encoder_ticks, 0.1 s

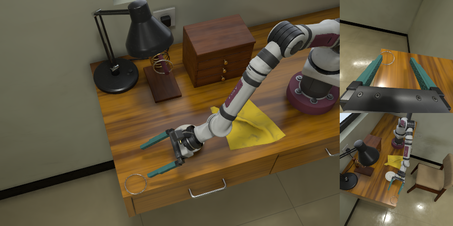R joints 27 57 89 -140 33 -48, 528 -362 80, 52 -66 -55, -72 -68 14, 80. Camera 948 -53 1060, -50 -28 -82, -47 88 -1
2352,2698,3057,453,2424,1499,80

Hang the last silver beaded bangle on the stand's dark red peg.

2341,2775,2952,433,2409,1604,80
